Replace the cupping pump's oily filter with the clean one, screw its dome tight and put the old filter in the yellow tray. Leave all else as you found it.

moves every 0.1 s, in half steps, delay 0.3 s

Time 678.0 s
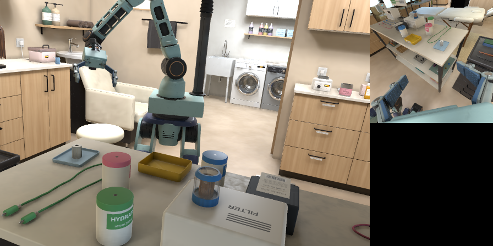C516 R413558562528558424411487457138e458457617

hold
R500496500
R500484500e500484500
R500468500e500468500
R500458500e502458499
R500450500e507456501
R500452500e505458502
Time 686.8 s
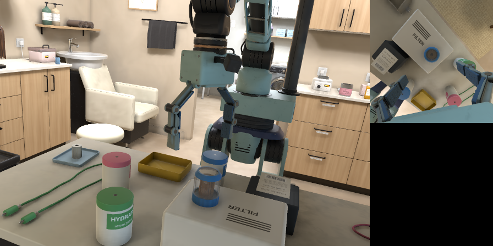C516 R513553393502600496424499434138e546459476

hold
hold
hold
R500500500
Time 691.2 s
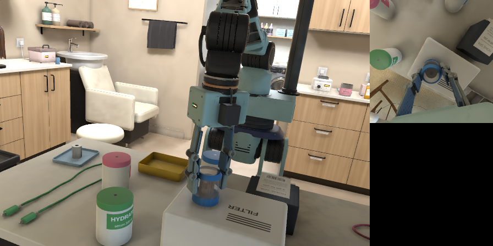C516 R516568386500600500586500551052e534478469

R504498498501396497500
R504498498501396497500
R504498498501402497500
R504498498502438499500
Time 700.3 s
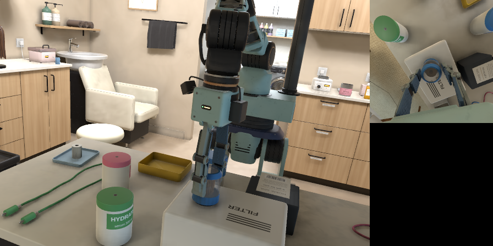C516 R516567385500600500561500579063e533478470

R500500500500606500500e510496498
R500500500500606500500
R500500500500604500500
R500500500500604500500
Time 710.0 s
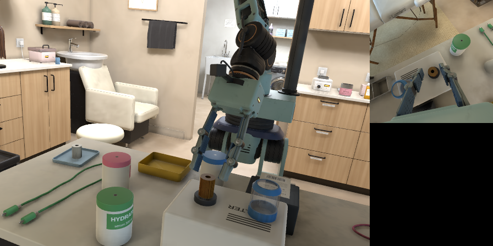C516 R517561386471585455416500554045e536450489

hold
R501502502
hold
R500500500500500500460
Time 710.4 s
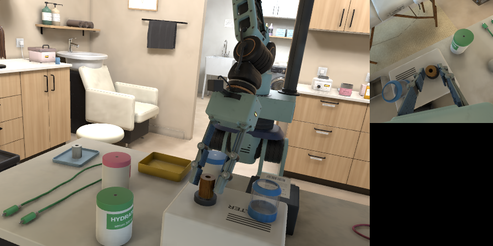C516 R516568386471585455416500554042e537453486

R502500499500500500460
R502500499500500500461
R500500500
hold
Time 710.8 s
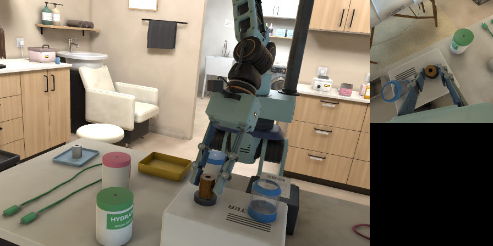C516 R516568386471585455416500554034e537453486

hold
hold
hold
R500484500
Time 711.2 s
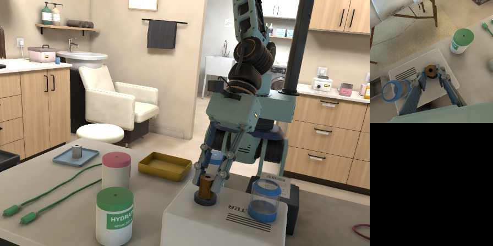C516 R516568386471585455416500554028e537453486

R500466500
R500450500
R498442501500502500500
R499424503502508499500
R496416510502512499500
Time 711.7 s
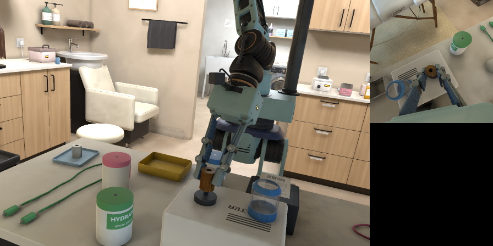C516 R517563386471585455416500555028e537452487

R487444542500514500500
R476488577500516500500
R474520592500516500500
R474538593502514499500
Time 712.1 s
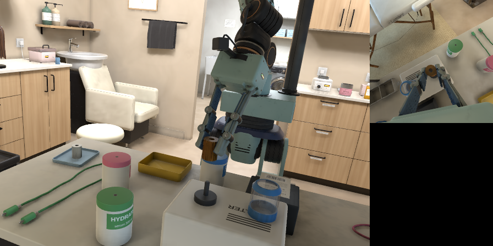C516 R516546389468585458420500560028e538446494

R475548591502512499500
R474548592502512499500
R475546591502512499500
R475546591502512499500e509490511
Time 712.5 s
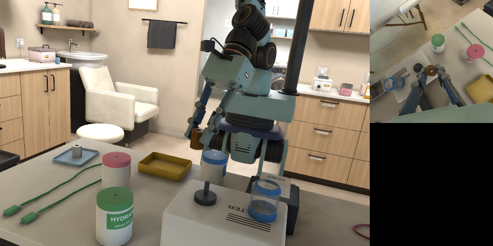C516 R510552408464585461427500568028e542438503

R475548591500512500500e504494509
R475548591500514500500
R477546590502514499500
R475548591503512501500
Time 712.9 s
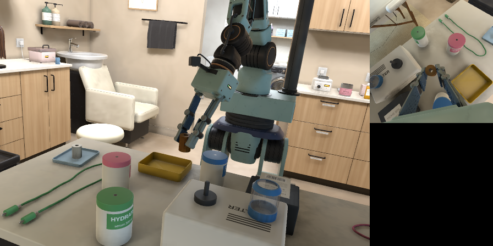C516 R505562428461585464433500574028e546435507

R474548592503512501500
R477548588502512499500
R479546583500510500500
R483544568500508500500
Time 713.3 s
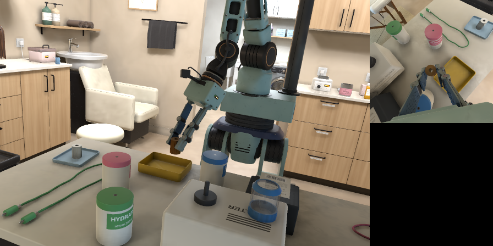C516 R499572448457585468440500580028e543435509

R488536544500508500500
R494526522500508500500
R498514510
hold
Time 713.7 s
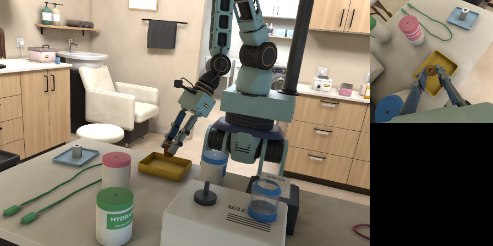C516 R495582465455585472446500584028e531439512

R500500500
hold
R499502498
R498512494
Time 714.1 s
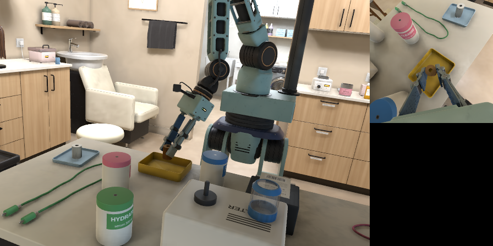C516 R494585467454585473449500586028e527442512

R495524489
R495532489
R498534494
R500528500
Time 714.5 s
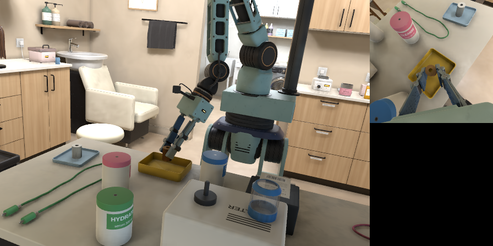C516 R494587466454585473449500586028e526443511

R500518500
R500508500
hold
R500502500
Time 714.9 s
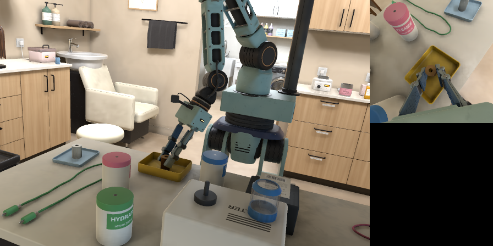C516 R494593465454585473449500586028e520449507

hold
R500502500500500500520
hold
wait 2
R500496500
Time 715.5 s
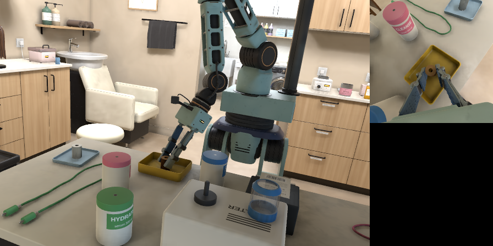C516 R494594465454585472449500586030e518450506

R500482500500502500500
R498460501500504500500
R488434503502508499500
R472420505502512499503
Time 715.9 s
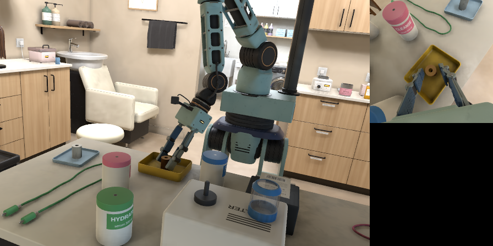C516 R493594465454585473449500586048e519450506

R442438507500514500500
R414470508500514500504
R399494512500514500500
R395504514500512500500
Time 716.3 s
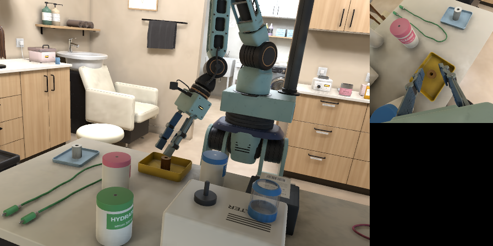C516 R491581466453585476454500589049e531439512

R398508515500512500500
R395508514499512503503
R397506513499512503500
R400506514500512500500
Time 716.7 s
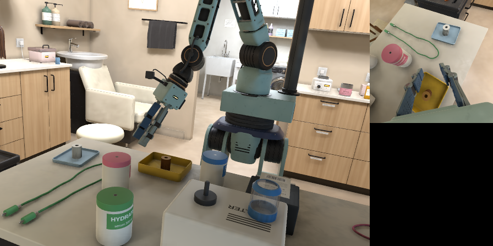C516 R470577468451585480463500593052e529439513

R413506511500510500500
R428506509501508502500
R434504508501508502500
R429504506501508502500
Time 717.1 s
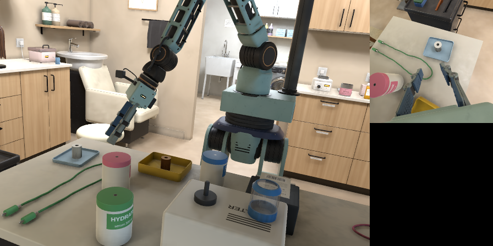C516 R447579472450585485471500596055e524446507

R421506508501508502503
R433510511501508502500
R462512507501508502500
R486508502
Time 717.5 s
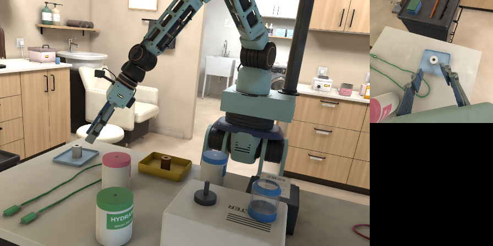C516 R432580473449585487477500597055e526456490

hold
hold
hold
R502512495500500500488
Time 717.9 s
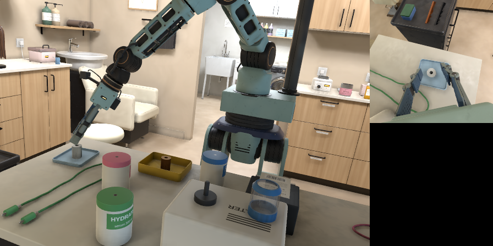C516 R422583475448585490481500598058e524464484

R505528491500500500485
R505540491
R503542497500500500490
R500534500
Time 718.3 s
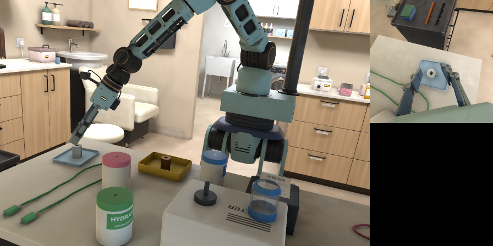C516 R422584475448585490481500598058e523465484

R500522500
hold
hold
R500500500
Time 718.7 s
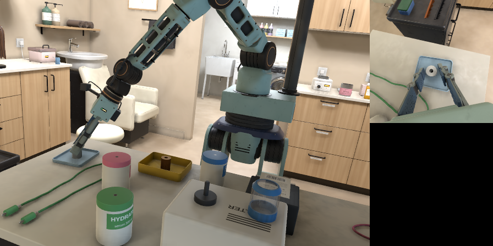C516 R423592474448585491482500598042e518468486

R500500500500500500460
R500500500500500500460
R500500500500500500460
hold
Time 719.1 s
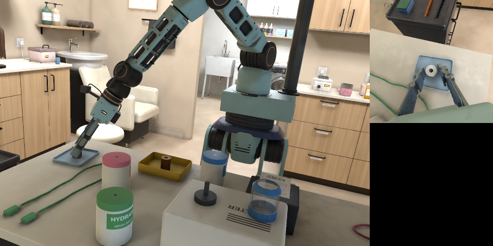C516 R423593474448585490482500598042e517468487

hold
hold
hold
hold
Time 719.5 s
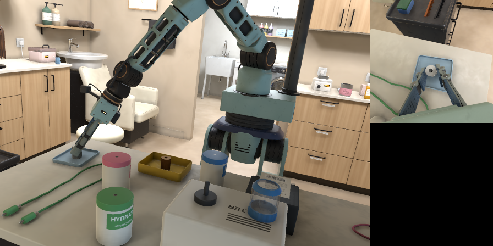C516 R423593474448585490482500598029e517468487

R500482500500496500500
R500458500500494500500
R506426498498490501500
R512406488500484500500
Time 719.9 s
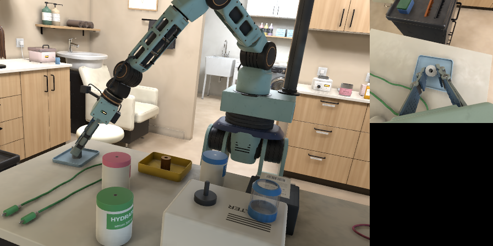C516 R423593474448585490481500598028e517468487

R528408475500480500500
R545420457500480500500
R559442445502482499500
R570464435501482497500
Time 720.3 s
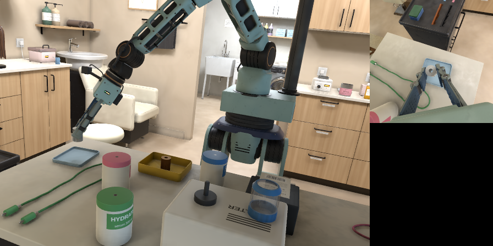C516 R424576472449585485471500596028e524459489

R575480427500482500500
R578488428500484500500
R578492428500484500500
R579492425500484500500
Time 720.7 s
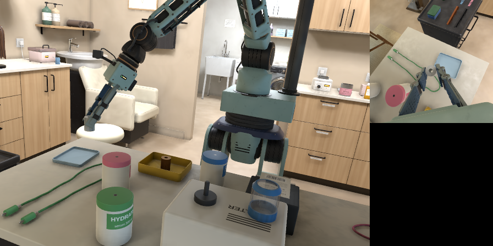C516 R438564459452585478458500591028e537450489

R578494428502484499500
R578492428499484498500
R578492428499484498500
R578490428500484500500
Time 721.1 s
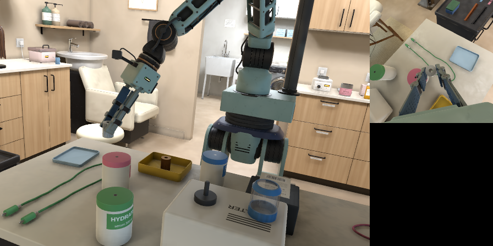C516 R456562443454585472447500585028e549447487

R579492425500484500500
R579492425500484500500
R578492428500484500500
R576492429500484500500
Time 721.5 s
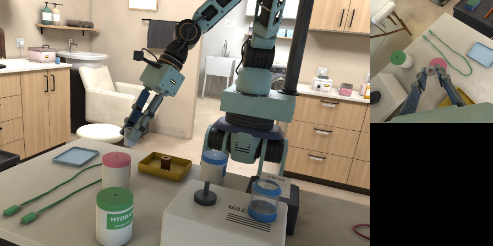C516 R473560427459585467437500578028e561446484

R578492428500484500500
R577490426499484498500
R578492428499484498500
R576492429498486501500
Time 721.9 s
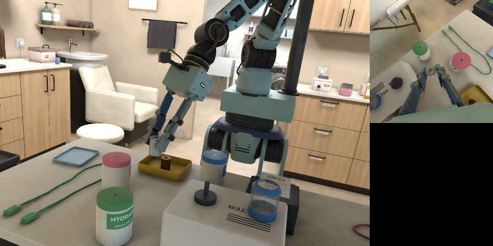C516 R491559410463585462428500570028e572448481

R573496432498486501500e535518490
R565498438500488500500e526518489
R545504457500490500500
R525506476498490501500
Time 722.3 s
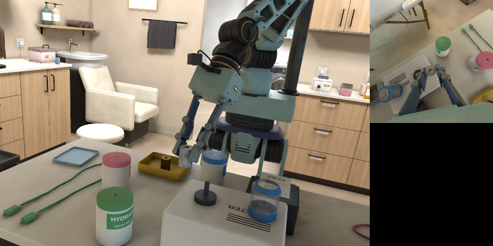C516 R508557394468585458421500561028e582452479

R509504492
R500500500499498498500
hold
hold
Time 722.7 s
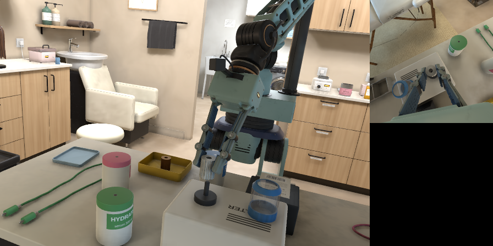C516 R517557386470585456416500555028e586455477

R503504497
R504508494
R502516495
R502522499
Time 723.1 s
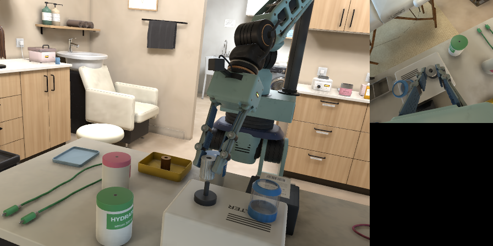C516 R516558386471585455416500555028e585454477

R501530502
R500536500
R500530500
R500520500
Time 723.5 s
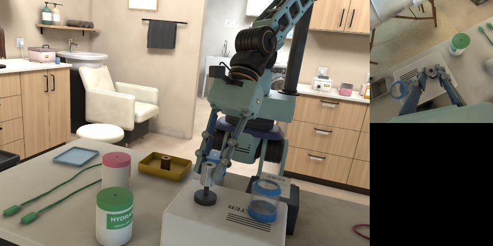C516 R517562386471585456416500554029e585456475

R501510502
R500504500
hold
hold
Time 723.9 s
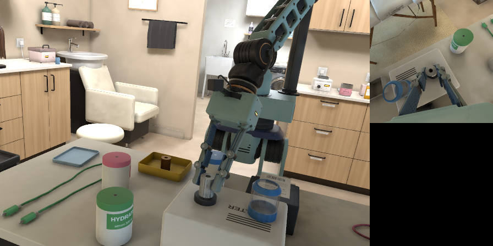C516 R517567386471585455416500555028e583458473

R500500500500500500519
hold
hold
hold
hold
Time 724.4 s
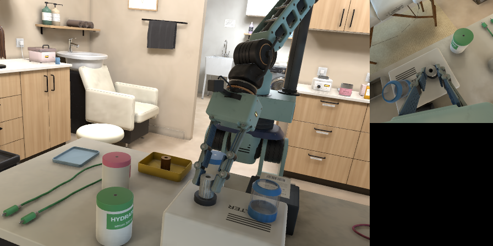C516 R517567386471585456416500555033e583458473

hold
R500496500502498499500
R500490500504492500500
R500478500509484501505
R500466500514478498500
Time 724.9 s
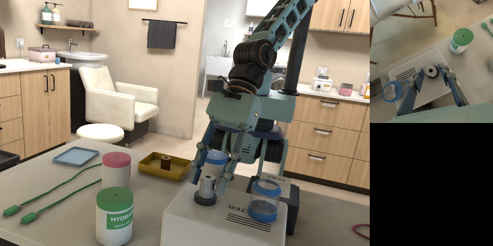C516 R517567386471585456416500554048e583458473

R502460499516474497508
R506460498516472497500
R509466496519470499503
R517474495519470499500
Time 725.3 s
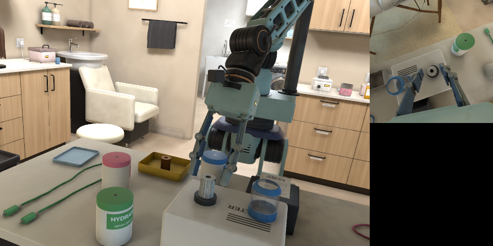C516 R517562386477589459410497543054e581457474

R527484491518472497503
R534490488516472497500
R538496486516470497503
R541500485519470499500
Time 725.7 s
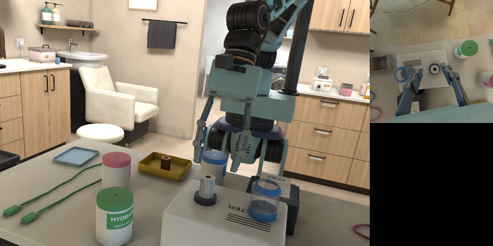C516 R520555385487594468402493520061e578457474

R543500484519470499503
R549500482516472497500
R551500481516472497503
R549500482518470497500e496550471
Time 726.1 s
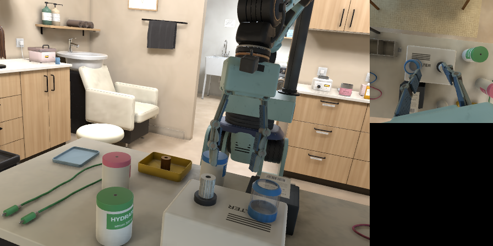C516 R529554382494598479400493497068e576461470

R541502485516472497503e493552468
R528504488514476498500e487550475
R515504494512480497500e482546479
R506504498508486499500
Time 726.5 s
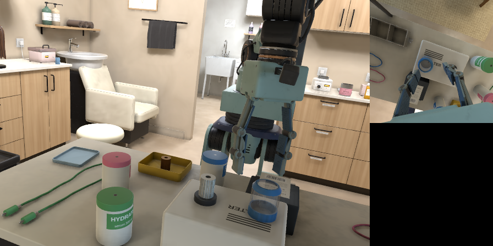C516 R540554378499600492403497474074e575470464

R503502501504492498500
hold
R500500500
hold
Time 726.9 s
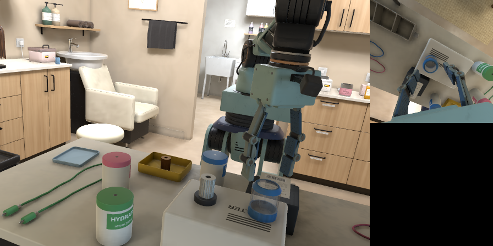C516 R543554377500600500408500461075e572479460

hold
R502510499500494500500
R501520497500488500494
R503536497500480500500
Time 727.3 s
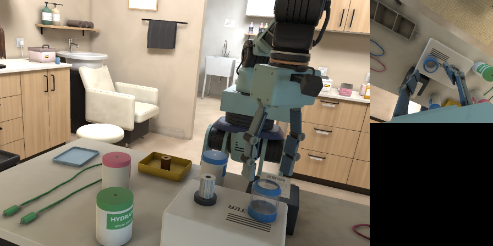C516 R543554377500600500408500461075e572480460

R503544497500472500491
R501542497500474500500
R499534498500480500500
R500526500
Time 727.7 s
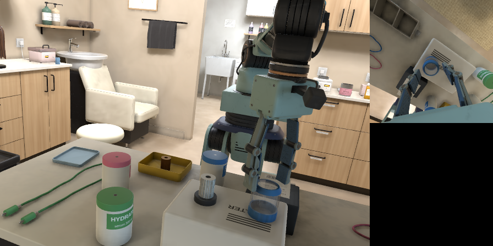C516 R543560376500600500413500450067e572481459

R502518499
R502510499
hold
hold
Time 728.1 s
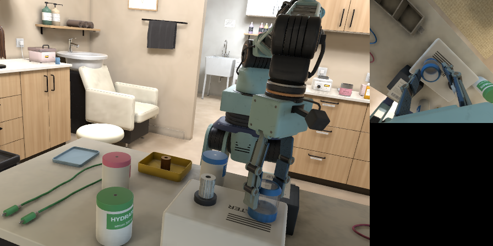C516 R543567376500600500420500440066e572484458

R500500500500500500460
R500500500500500500460
R500500500500500500460
R500500500500500500460
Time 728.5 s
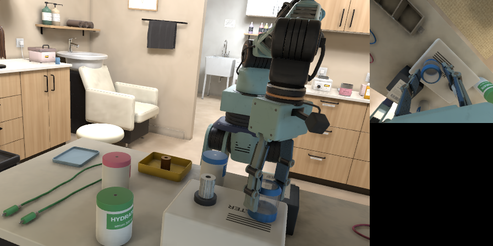C516 R543568376500600500420500440066e572485458

R500500500500500500490
R498500501500500500490
R498500501500500500490
R500500500
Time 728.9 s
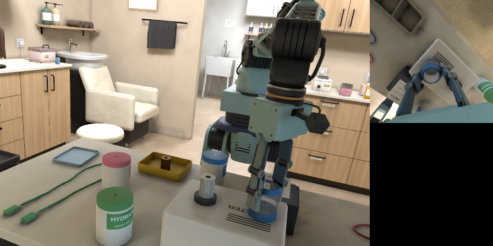C516 R544568376500600500420500440053e572485458

hold
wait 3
R500490500500492500500
R500480500500484500500
R500464500500476500500
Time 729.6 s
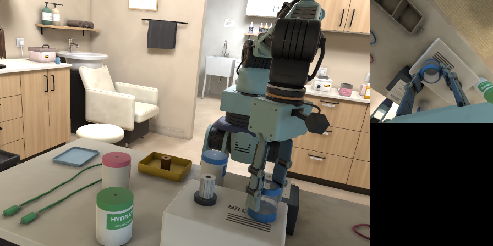C516 R543568376500600500420500440052e572485458

R500454500500468500500e502490504
R500450500500464500500e503492503
R500454500500462500500e498492501
R490460502502462499500
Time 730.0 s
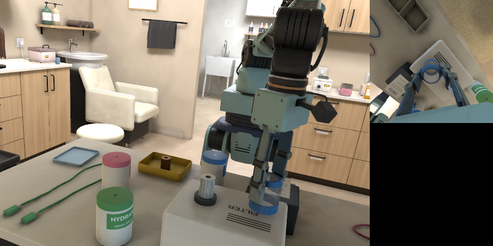C516 R543563376500600500429500429052e572483459

R483468505501464497500
R472480510499464498500
R462490514500464500500
R454496515500464500500e488496503
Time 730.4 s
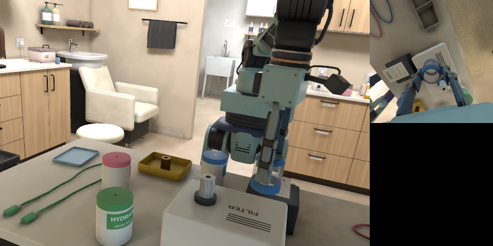C516 R542553376500600500453500412052e571481459

R454500515500464500500
R451500517500462500500
R447498518500462500500
R445500519500464500500
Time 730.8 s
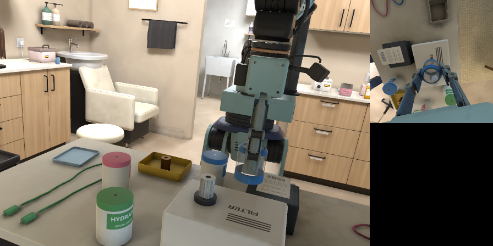C516 R533551379500600500479500402052e568479460

R447502518500464500500
R460504513500466500500
R472504510500470500500
R489504505500478500500
